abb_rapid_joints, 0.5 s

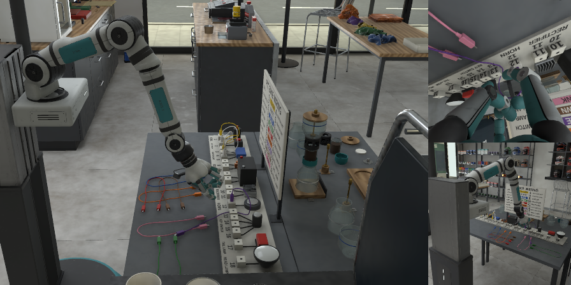R joints 18 59 103 -19 -16 -6, 664 -165 95, 55 -8 -83, 83 17 54, 38, tips 0 28 100, 20 -6 147, 16 21 108, -16 21 108, -19 -7 146. Torso joints 861. Base. Camera 561 -1636 1022, 6 90 -44, 100 -6 2
MoveAbsJ [17.5,59.1,102.7,-19.4,-16.4,-5.7], vmax, fine, tool0;
g_MoveTo 38.3;
Set_thumb [0.0,27.9,99.6];
Set_index [19.7,-6.0,146.8];
Set_middle [15.7,21.5,108.3];
Set_ring [-16.2,21.4,108.4];
Set_little [-18.9,-6.5,146.3];
Set_torso [861.2];
Set_base [0.0,0.0,0.0];

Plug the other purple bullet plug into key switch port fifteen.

MoveAbsJ [17.2,59.7,89.9,-20.5,22.3,-19.1], vmax, fine, tool0;
g_MoveTo 38.4;
Set_thumb [0.0,28.0,99.6];
Set_index [19.6,-6.0,146.8];
Set_middle [15.7,21.7,108.7];
Set_ring [-16.3,21.9,108.9];
Set_little [-18.2,-5.9,145.8];
